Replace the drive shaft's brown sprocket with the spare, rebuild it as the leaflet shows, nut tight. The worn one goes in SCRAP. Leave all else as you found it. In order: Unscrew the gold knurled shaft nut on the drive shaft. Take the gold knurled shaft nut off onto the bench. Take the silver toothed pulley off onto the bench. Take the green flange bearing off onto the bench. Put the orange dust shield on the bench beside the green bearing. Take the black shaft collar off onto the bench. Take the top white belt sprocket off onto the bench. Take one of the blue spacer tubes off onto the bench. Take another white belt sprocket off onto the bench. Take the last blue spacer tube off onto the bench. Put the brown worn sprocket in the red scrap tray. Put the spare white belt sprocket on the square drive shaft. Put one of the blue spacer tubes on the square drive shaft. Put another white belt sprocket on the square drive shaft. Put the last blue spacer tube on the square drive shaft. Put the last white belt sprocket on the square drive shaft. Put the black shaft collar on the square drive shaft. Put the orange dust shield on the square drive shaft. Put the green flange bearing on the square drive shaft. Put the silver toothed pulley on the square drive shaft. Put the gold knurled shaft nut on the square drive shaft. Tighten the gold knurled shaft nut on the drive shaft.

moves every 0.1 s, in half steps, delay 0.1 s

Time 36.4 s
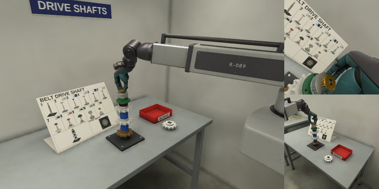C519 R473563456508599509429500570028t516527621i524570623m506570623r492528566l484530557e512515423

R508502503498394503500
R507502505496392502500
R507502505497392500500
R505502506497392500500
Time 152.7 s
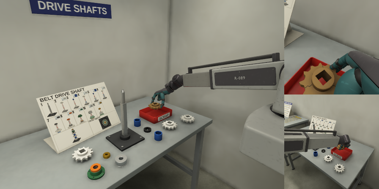C519 R523616529472593475433500574072t515505622i524589623m506594623r492529565l483531557e569564501

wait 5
R500500500
hold
hold
hold
R496514502497502500500
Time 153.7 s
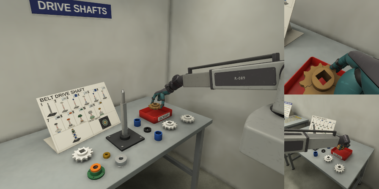C519 R523616529472593475433500574072t515505622i524589623m506594623r492529565l483531557e569564501

R490532503t501523498
R493548503500502500500
R499556502
R500550500
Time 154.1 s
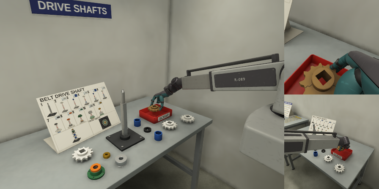C519 R522622529472593475434500575072t515505622i524589623m506594623r492529565l483531557e567570502

R500538500
R500528500
R502522501
R502514501
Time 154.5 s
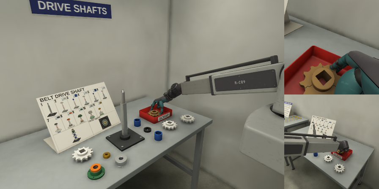C519 R522631529472593475434500575072t515505622i524589623m506594623r492529565l483531557e567578502

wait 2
Rt500512500i499493501m500495500r500500499
Rt499500500i500499500m500499500r500500499
Rt500499500i500501500m500501500r499500500
Rr499500500
Rt501500500i500501500m500501500r500500499
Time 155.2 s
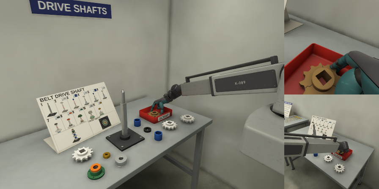C519 R522632529472593475434500575075t515502622i524590623m506595623r492529565l483531557e567579502

Rt500499500i500501500m500501500r500500499
Rt500495500i500505499m500505500r501500500l500500501
Rt500491500i500511497m500508500r500500503l500500502
Ri499511497m500506500r499502509l500500509
Rt500496500i499506499l500500506
Ri500501500m500499500l499501509
